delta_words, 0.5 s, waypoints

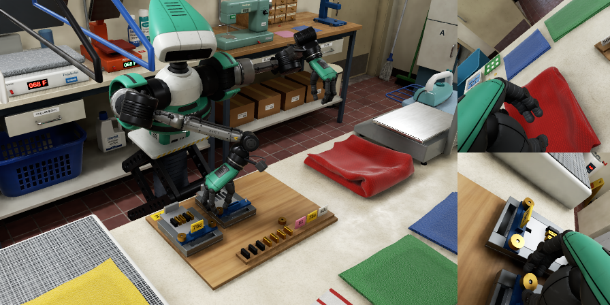R -14 805 1082, 0 100 0, -88 0 -47, 21, tips 11 26 123, 24 60 124, 4 65 125, -11 43 56, -22 42 51. L 334 606 1464, 1 100 -1, -67 1 74, 24, tips 15 -28 124, 24 -66 125, 7 -66 125, -10 -40 66, -22 -39 60. Base. Camera 870, 1 49 87, 100 -2 0

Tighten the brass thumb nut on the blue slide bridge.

R right 1 up 7 near 1 ccw 21 open 5t502500501i500507501m501503500r500498505l501498505 L right 0t500500500i500499500r500500500l500500500 B500500500
